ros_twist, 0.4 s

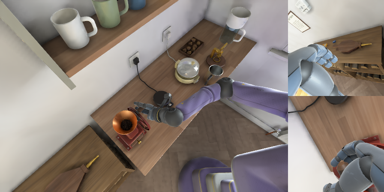R 596 -427 238, 91 -41 0, -6 -13 -99, 36, tips 16 14 106, 26 66 107, 7 66 107. L 529 -29 353, 0 0 -100, -100 0 0, 83, tips 17 11 104, 26 -92 107, 7 -92 107. Camera 537 -139 857, 4 -48 -88, -100 2 -5

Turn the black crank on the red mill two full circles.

right_twist: {linear: {x: 0.017, y: -0.018, z: 0.000}, angular: {x: 0.00, y: 0.00, z: 0.00}}
right_gripper: {position: 0.024}
right_thumb: {thumb_x: 0.000, thumb_y: 0.011, thumb_z: 0.000}
right_index: {index_x: 0.000, index_y: -0.011, index_z: 0.000}
right_middle: {middle_x: 0.000, middle_y: -0.011, middle_z: 0.000}
left_twist: {linear: {x: 0.000, y: 0.000, z: 0.000}, angular: {x: 0.00, y: 0.00, z: 0.00}}
left_gripper: {position: 0.083}
left_thumb: {thumb_x: 0.000, thumb_y: 0.000, thumb_z: 0.000}
left_index: {index_x: 0.000, index_y: 0.000, index_z: 0.000}
left_middle: {middle_x: 0.000, middle_y: 0.000, middle_z: 0.000}
